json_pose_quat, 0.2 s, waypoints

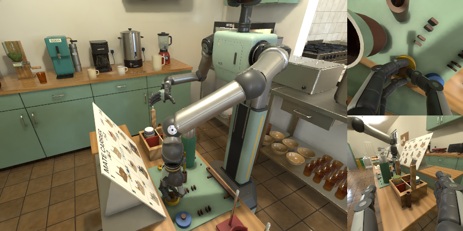R 448 -198 188, 50 87 -3, 87 -50 -1, 126, tips 0 -75 145, 23 74 147, 0 74 147, -23 74 147. L 639 355 43, 0 -1 -100, -49 87 -1, 13, tips 0 10 143, 23 -1 142, 0 -20 148, -23 -1 142. Base. Camera 851 810 682, -38 -79 -48, -90 43 0
{"right": {"position": [0.448, -0.198, 0.188], "rotation": [0.350, -0.623, -0.357, -0.602], "gripper": 0.126, "thumb": [0.000, -0.075, 0.145], "index": [0.023, 0.074, 0.147], "middle": [0.000, 0.074, 0.147], "ring": [-0.023, 0.074, 0.147]}, "left": {"position": [0.639, 0.355, 0.043], "rotation": [0.000, 0.252, -0.968, 0.004], "gripper": 0.013, "thumb": [0.000, 0.010, 0.143], "index": [0.023, -0.001, 0.142], "middle": [0.000, -0.020, 0.148], "ring": [-0.023, -0.001, 0.142]}, "base": [0.000, 0.000, 0.000]}

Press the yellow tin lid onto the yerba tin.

{"left": {"position": [0.639, 0.355, 0.050], "rotation": [0.001, 0.252, -0.968, 0.003], "gripper": 0.000, "thumb": [0.000, 0.000, 0.138], "index": [0.023, -0.003, 0.143], "middle": [0.000, 0.002, 0.140], "ring": [-0.023, -0.003, 0.143]}}
